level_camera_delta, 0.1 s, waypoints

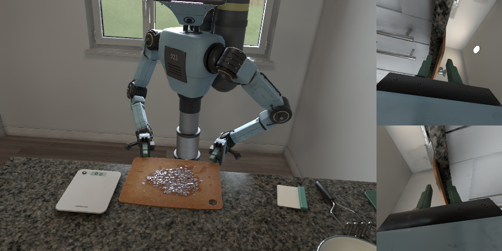R -150 710 1015, 16 -1 -99, 2 100 -1, 36. L 139 713 1005, -42 1 -91, 0 -100 -1, 36. Camera 715, 2 47 88, 100 -5 0

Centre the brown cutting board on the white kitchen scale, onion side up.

R503500481502500501500 L492500481500500500500
